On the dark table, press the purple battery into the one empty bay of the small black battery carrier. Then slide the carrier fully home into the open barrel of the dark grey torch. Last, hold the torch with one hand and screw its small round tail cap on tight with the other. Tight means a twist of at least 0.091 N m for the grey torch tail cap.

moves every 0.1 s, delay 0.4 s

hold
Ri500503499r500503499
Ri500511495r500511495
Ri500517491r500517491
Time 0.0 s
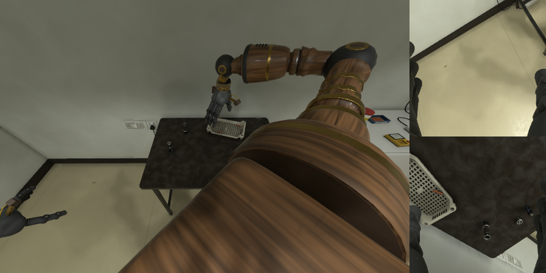C547 R520608392500600500430500429126t500425645i523574647m500574647r477574647e594533350 L344643299498568573583542463126t500576645i523426647m500426647r477426647e407625201

Ri500521487r500521487
Ri500517489r500517489
Ri500512492r500512492
Ri500508494r500508494
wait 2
Li500498499r500498499
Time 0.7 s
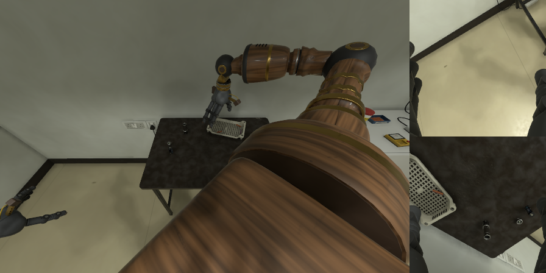C547 R520608392500600500430500429126t500424645i523595635m500574647r477595635e594533350 L344643299498568573583542463126t500576645i523426647m500426647r477426647e407625201

Li500490495r500490495
Li500486493r500486493
Li500480489r500480489
Li500485491r500485491
Li500487491r500487491
Li500491492r500491492
hold
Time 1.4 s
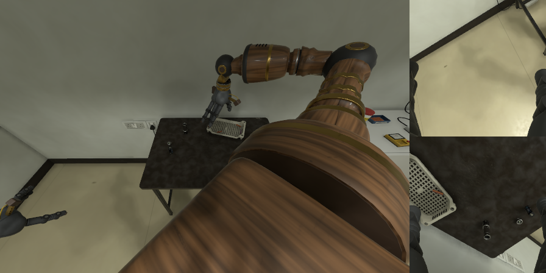C547 R520608392500600500430500429126t500424645i523603629m500574647r477603629e594533350 L344643299498568573583542463126t500576645i523418643m500426647r477418643e407625201

Rt500501500m500499500 Lt500499500m500501500
R497500501t500509500m500491500 L503500502t500491500m500509500
R490501503t500512500m500488500 L507500506t500488500m500512500
R486501503t500511500m500489500 L508500508t500489500m500511500
R489500502t500509499m500490499 L504500505t500491499m500511499
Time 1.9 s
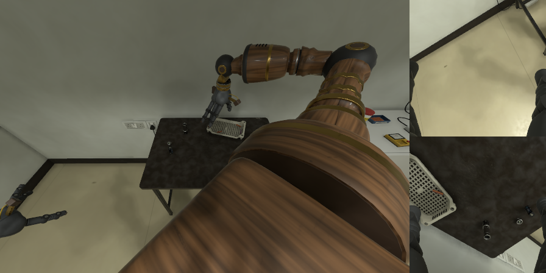C547 R520608392500600500430500429126t500424645i523603629m500574647r477603629e594533350 L344643299498568573583542463126t500576645i523399630m500426647r477399630e407625201

Rt500507499m500489499 Lt500492500m500511500
Rt500506500m500489500 Lt500493500m500511500
Rt500506500m500488500 Lt500494500m500505500
Rt500507500m500487500 Lt500493500m500505500
Rt500508500m500488500 Lt500493499m500505500
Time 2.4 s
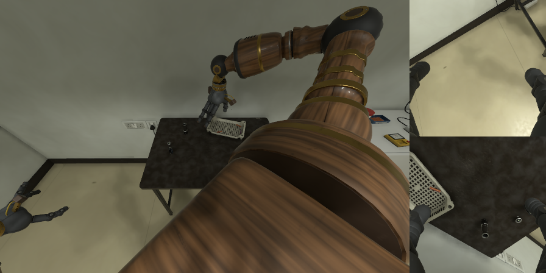C547 R516609393501600500430500429105t500437645i523603629m500560647r477603629e584517352 L347644301498568573583542463105t500563645i523398629m500440647r477398629e410626203

Rt500509500m500488500 Lt500492499
R499499499t500509500m500488500 L499500500t500494500i500501501m500515499r500501501
Rt500509500m500488500 Lt500501500i500500501m500501500r500500501
Rt500509500m500489500 Lt500499500
Rt500509500m500495500 Lt500498500
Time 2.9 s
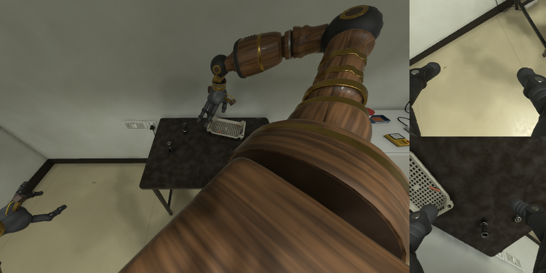C547 R516609393500600500430500429078t500446645i523603629m500542646r477603629e583517351 L347643301498568573583542463085t500554645i523398629m500451647r477398629e409626203

Rt500510500m500496500
Rt500511500
R500500500t500512500
R499501500500500501500t500505500m500499500
R498502501500500503500t500509498i500499501m500485496r500499501
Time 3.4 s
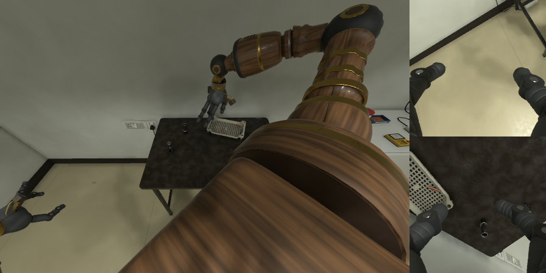C547 R516608393500600500430500429051t500458645i523603629m500526647r477603629e583517351 L347643302498568573583542463077t500550645i523397629m500455647r477397629e409626203

R496502501501499504500t500505499i500500499m500499500r500500499
R494503502501499504500t500511497i500499501m500488496r500499501
R493504502501499505500t500502501i500501499m500507502r500501499
R491504503501499507500t500500501i500503497r500503497
R489505503502499509500t500498501i500502498r500502498
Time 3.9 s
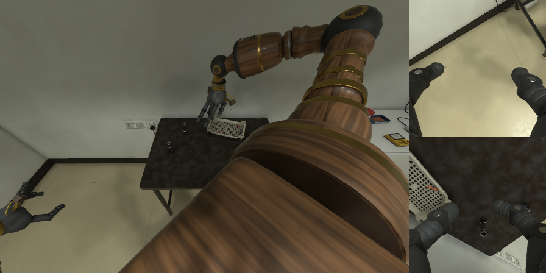C547 R515609393498600500430499429035t500470645i523602629m500522646r477602629e584518352 L347643302498568573583542463076t500548645i523398630m500454647r477398630e409626203

R488505503502499510500i500502498r500502498
R487505503502498510500i500503497r500503497
R485505505503498511500i500503497r500503497
R483505505503499512500
R481504505503499513500
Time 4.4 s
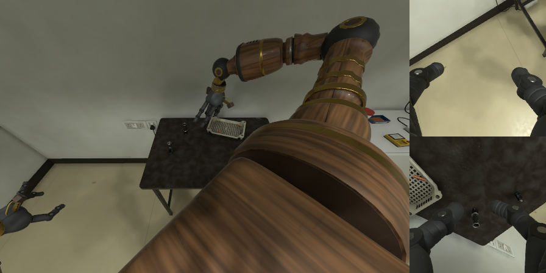C547 R511611395486599502432492427030t500475645i523601631m500522647r477601631e587523352 L347644302498568573583542463076t500548645i523398630m500454647r477398630e409626203

R481503505504499515500
R480503506504499516500
R479501506505499516500
R478499507506500516500
R476497507506500518500
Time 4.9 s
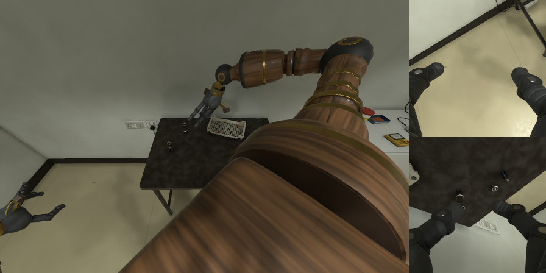C547 R501614397466594506437482425032t500474645i523601631m500524647r477601631e591531352 L347643302498568573583542463076t500548645i523398630m500454647r477398630e409626203

R477496507506500518500
R477494508507501519500
R478491508508502519500
R479489508508503520500
R480488508508504520500
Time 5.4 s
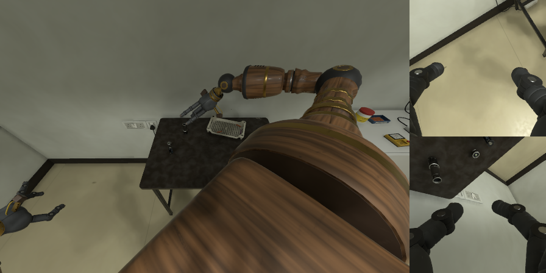C547 R489614401439578514445471422032t500474645i523600631m500524647r477600631e596548350 L347643302498568573583542463076t500548645i523398630m500454647r477398630e409626203

R482485509509505520500
R485483509510506521500
R487483508510507521500
R490482507509508521500
R492480507509509521500
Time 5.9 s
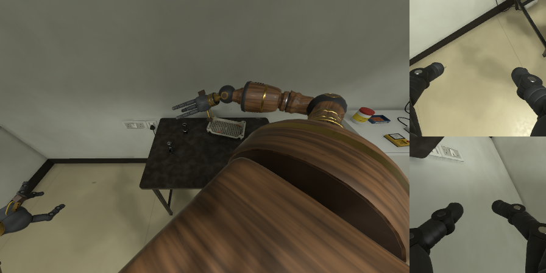C547 R477608406416548526454463419032t500474645i523600631m500524647r477600631e598568346 L347643302498568573583542463076t500548645i523398630m500454647r477398630e409626203

R495480507509510520500
R499480506509511520500
R503480505509513520500
R505481504508514519500
R508483503508514519500
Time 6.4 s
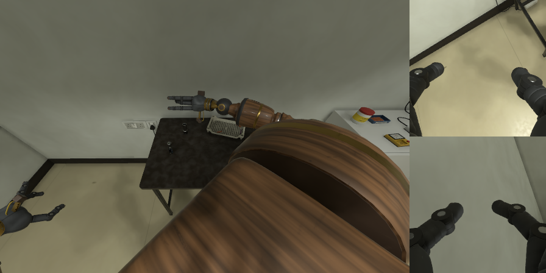C547 R470597411410508543458461418032t500474645i523600631m500524647r477600631e595589339 L347643302498568573583542463076t500548645i523398630m500454647r477398630e409626203

R511484502507515519500
R514486500506517518500
R516489498505518518500
R517491496504518518500
R518494495503518517500
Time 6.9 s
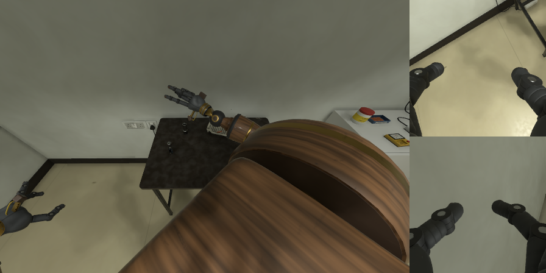C547 R472586414427469561453457423032t500474645i523600631m500524647r477600631e585609330 L347643302498568573583542463076t500548645i523398630m500454647r477398630e409626203

R520497493502519516500
R521500491501520515500
R521505493498522514500
R522515502492525512500
R520526511485526509500
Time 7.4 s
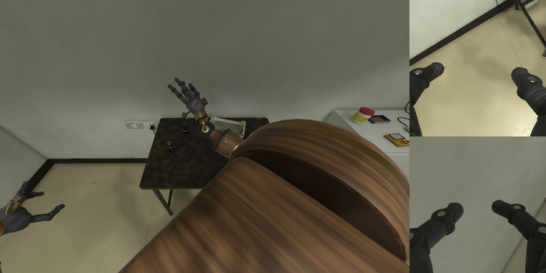C547 R482580413465445576446446435032t500474645i523600631m500524647r477600631e570626318 L347643302498568573583542463076t500548645i523398630m500454647r477398630e409626203

R514534515479524506500
R507539514476521503500
R500541509474518501500
R493542504472515501500
R487542500471511500500
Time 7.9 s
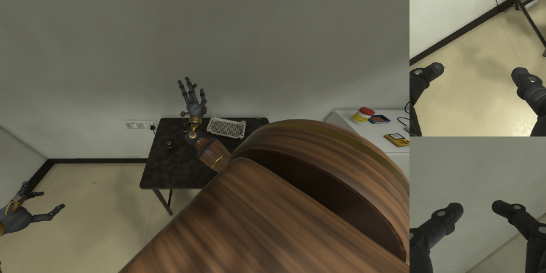C547 R495587413513451586438428468032t500474645i523600631m500524647r477600631e550635308 L347643302498568573583542463076t500548645i523398630m500454647r477398630e409626203

R482540498470506498500
R478537496471502498500
R475533495472500498500
R472530493473497497500
R470526490474494497500
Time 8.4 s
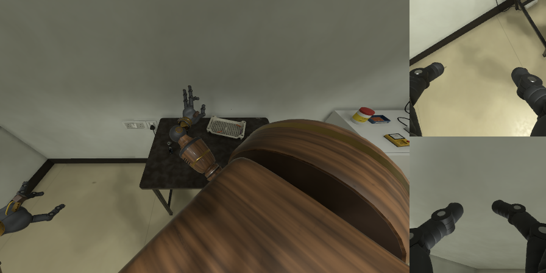C547 R494610417542496590438426526032t500474645i523600631m500524647r477600631e529635307 L347643302498568573583542463076t500548645i523398630m500454647r477398630e409626203

R469523488475493497500
R468520487476492498500
R468517486478490498500
R469514484480489498500
R471512483481489498500
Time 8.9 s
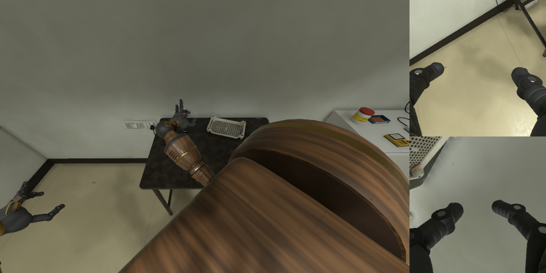C547 R480629414542539582433452557032t500474645i523600631m500524647r477600631e514631308 L347643301498568573583542463076t500548645i523398630m500454647r477398630e409626203

R472509483483489499500
R474507484484489499500
R476505484486490499500
R478504485488490499500
R480503486489491500500
